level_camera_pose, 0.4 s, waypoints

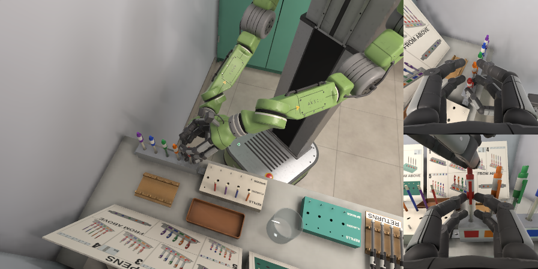R -48 750 369, -31 0 -95, -95 0 31, 11, tips 18 -13 147, 18 14 147, -18 13 147, -18 -13 147. L -53 657 365, -85 53 -2, -3 0 100, 19, tips 18 18 147, 18 -18 146, -18 -18 146, -18 18 146. Base. Camera 833, -1 86 51, 100 2 0
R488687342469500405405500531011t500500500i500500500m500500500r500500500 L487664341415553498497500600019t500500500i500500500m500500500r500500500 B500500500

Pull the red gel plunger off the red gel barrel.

R488687342468501405405500532000t500513494i500481491m500484493r500517493 L487669341415553498498500600020i500499501m500499501r500501500
